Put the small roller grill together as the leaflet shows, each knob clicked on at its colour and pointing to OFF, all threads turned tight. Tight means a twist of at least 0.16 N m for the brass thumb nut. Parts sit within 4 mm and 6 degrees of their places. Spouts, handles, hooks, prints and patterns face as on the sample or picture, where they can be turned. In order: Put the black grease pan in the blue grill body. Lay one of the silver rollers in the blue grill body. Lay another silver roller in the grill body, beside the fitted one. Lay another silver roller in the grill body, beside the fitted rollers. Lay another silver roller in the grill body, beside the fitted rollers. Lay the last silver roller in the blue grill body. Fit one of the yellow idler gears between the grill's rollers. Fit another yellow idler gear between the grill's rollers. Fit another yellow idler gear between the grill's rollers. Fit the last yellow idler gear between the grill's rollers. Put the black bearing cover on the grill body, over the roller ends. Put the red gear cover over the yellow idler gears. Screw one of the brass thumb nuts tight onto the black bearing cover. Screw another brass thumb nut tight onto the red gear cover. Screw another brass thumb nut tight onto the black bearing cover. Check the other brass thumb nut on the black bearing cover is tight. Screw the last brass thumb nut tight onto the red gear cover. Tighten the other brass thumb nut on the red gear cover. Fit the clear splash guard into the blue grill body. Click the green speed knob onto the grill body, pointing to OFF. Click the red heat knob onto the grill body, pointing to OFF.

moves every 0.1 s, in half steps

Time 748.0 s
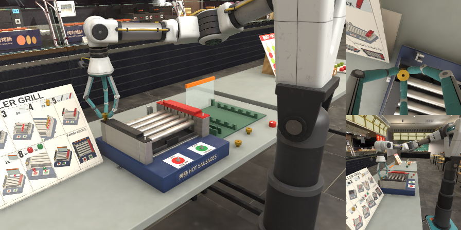C522 R438598494499600500584501554019t500484699i514508699m486509699e530526501

hold
hold
hold
R502498498500498498500t500514495i484491494m514488494
R502498498500494498500t500505498i495497498m505496498
R502498498500484500500t500499500i501500500m499500500
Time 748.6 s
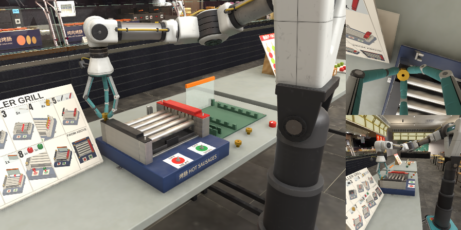C522 R438598494500600500585500553020t500483699i515508699m486509699e530526501

R501498496502470500500t500499500i501501500m499501500
R501498496502430500500t500499500i501501500m499501500
R501498496500390500500t500499500i502501500m498502500e495476509
R501496496500356500500t500498500i503501500
R500496498500342500500i502501500
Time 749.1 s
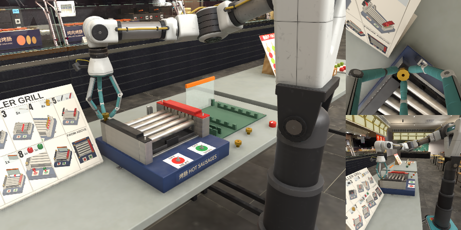C522 R438598494500600500550500587027t500480699i518509699m483511699e530523502

R500496498500336500500t500498500e496468512
R500496498500334500500m499500500
R500498498500332500500i501501500m498500500
R500498498500332500500t500499500e497474508
R501498496500332500500
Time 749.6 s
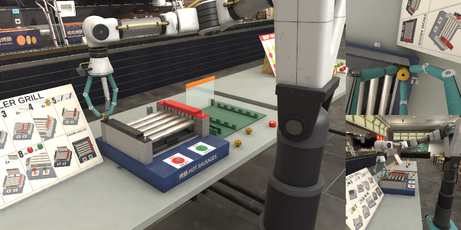C522 R438598494500600500445500583031t500478699i519511699m481511699e529518504

R500496498500332500500
R501496496500332500500e495476505
R503498496500332500500
R503498496500332500500
R501498496500332500500e494480501
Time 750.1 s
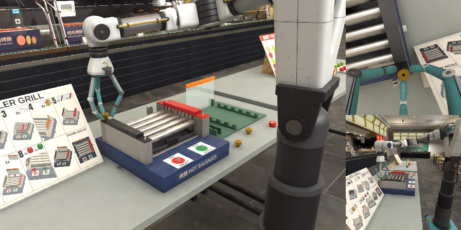C522 R438598494500600500401500486032t500478699i520511699m481511699e529514506

R501498496500332500500
R500496498500332500500
R500496498500332500500e494484499
R501498496500332500500
R501498496502332500500
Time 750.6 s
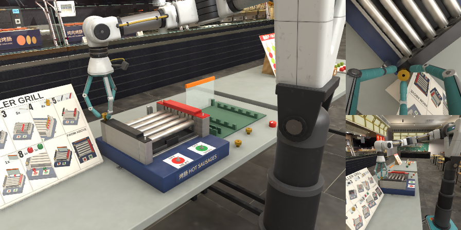C522 R438598494500600500469500405032t500478699i520511699m481511699e528510506

R501498496502332500500e492484499
R500496498500332500500
R500496498500340500500
R502498498500382500500
R503498496
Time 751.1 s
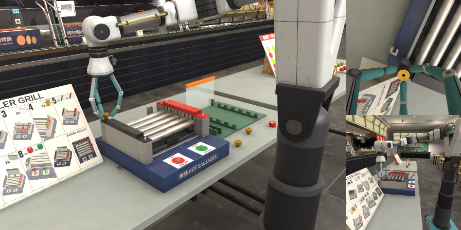C522 R438598494500600500568500427032t500478699i520511699m481511699e528508506

R503498496500470500500
hold
hold
hold
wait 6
R501498496500502500500t500505500i496498500m504498500
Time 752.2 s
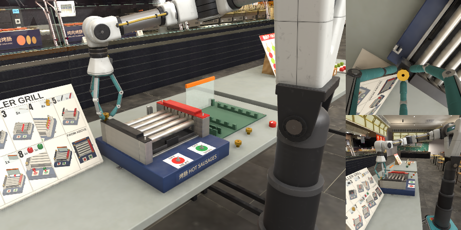C522 R438598494500600500577500436032t500478699i520511699m481511699e528508507

R501498496500506500500t500509500i492496500m508495500
R501498496500516500500t500504499i494497499m505497499
R501498496500530500500t500509497i488493496m511493496
R501498496500570500500t500515494i481489492m518489492e498500498
R500498498502610500500t500516494i480490491m519489492
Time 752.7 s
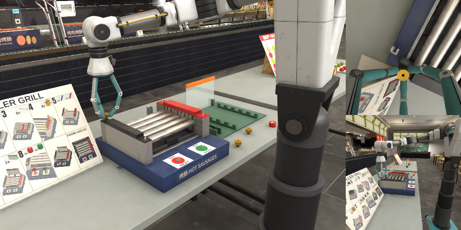C522 R438598493500600500561499421020t500483698i515507699m486509698e528508506

R501498496502642500500
R501496496500658500500i480491492m518488492
R501496496500664500500m518487492e501514496
R501496496500666500500
R501496496500668500500
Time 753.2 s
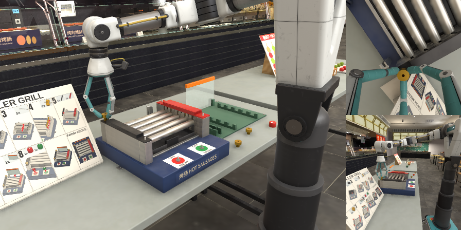C522 R438598493500600500462500408019t500484698i514507698m486508698e528510506

R501496496500668500500e501514496
R500496498500668500500
R500496498500668500500
R500496498500668500500e501518494
R502496498500668500500
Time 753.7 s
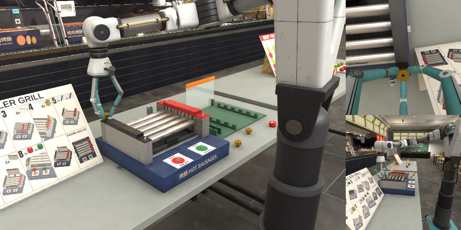C522 R438598493500600500400500494019t500484698i514507698m486508698e529514506

R502496498500668500500
R503498496500668500500e501518494
R503496496500668500500
R503496496500668500500t500514496i480492492m518487492
R503498496500668500500
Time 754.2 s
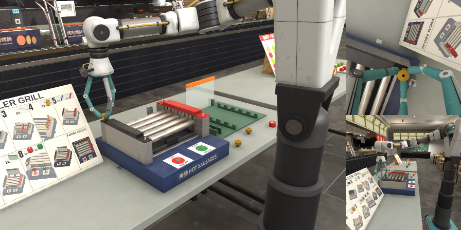C522 R438598493500600500451500587019t500484698i514508698m486509698e529518505

R502498498500668500500e500524488
R503498496500668500500
R502496498500668500500
R503498496500668500500e498526486
R503498496500660500500
